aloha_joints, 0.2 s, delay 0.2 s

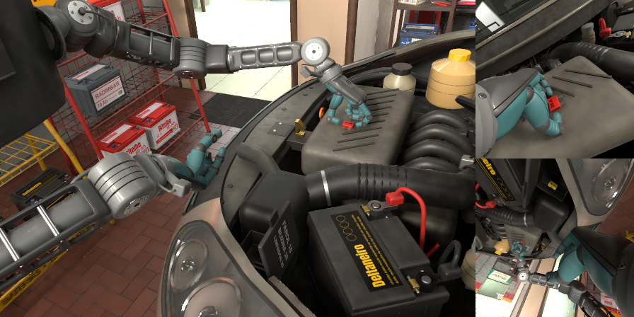R joints 64 33 -77 105 -78 34 -29, 487 127 979, 11 97 22, -8 23 -97, 19, tips 15 23 125, 15 71 125, 6 44 74, -10 40 66. L joints 32 49 -12 63 66 -60 -14, 628 544 803, 2 -16 -99, -100 1 -3, 26, tips 16 -19 107, 16 -75 107, 6 -44 75, -10 -41 66. Torso joints 268. Camera 830 -363 1367, -43 69 -58, 88 46 -10
[0.565, 0.863, -0.211, 1.105, 1.151, -1.052, -0.253, 0.27, 0.016, -0.019, 0.107, 0.016, -0.075, 0.107, 0.006, -0.044, 0.075, -0.010, -0.041, 0.066, 1.125, 0.579, -1.338, 1.830, -1.364, 0.587, -0.510, 0.20, 0.015, 0.023, 0.125, 0.015, 0.071, 0.125, 0.006, 0.044, 0.074, -0.010, 0.040, 0.066, 0.268]

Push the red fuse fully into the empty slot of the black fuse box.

[0.576, 0.854, -0.217, 1.086, 1.147, -1.046, -0.263, 0.27, 0.016, -0.019, 0.107, 0.016, -0.076, 0.107, 0.006, -0.043, 0.074, -0.010, -0.041, 0.066, 1.125, 0.579, -1.338, 1.830, -1.364, 0.587, -0.510, 0.20, 0.015, 0.023, 0.125, 0.015, 0.071, 0.125, 0.006, 0.044, 0.074, -0.010, 0.040, 0.065, 0.268]
